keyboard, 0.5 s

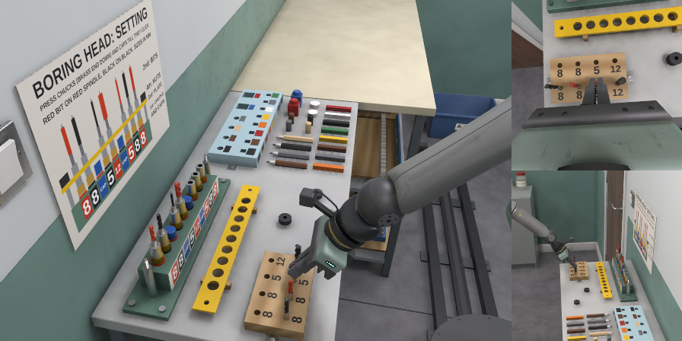R 64 636 565, -56 82 13, 22 0 97, 3. Base. Camera 1515, -1 59 81, 100 2 0

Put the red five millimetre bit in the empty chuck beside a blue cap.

> a1 r37 w1 x3
